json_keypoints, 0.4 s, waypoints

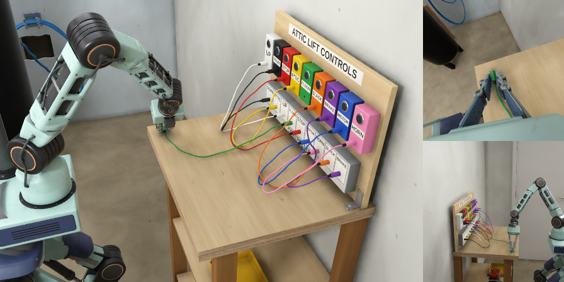R 415 241 24, 3 62 -78, 100 -5 0, 15. Base. Camera 159 -1032 823, 27 79 -55, 95 -32 0
{"arm": {"points": [411.7, 167.1, 117.7, 398.1, 242.3, 23.5, 432.9, 240.5, 23.5]}, "base": [0.0, 0.0, 0.000]}

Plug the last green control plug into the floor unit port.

{"arm": {"points": [412.5, 167.4, 117.1, 406.3, 242.2, 22.9, 426.3, 241.2, 22.9]}}
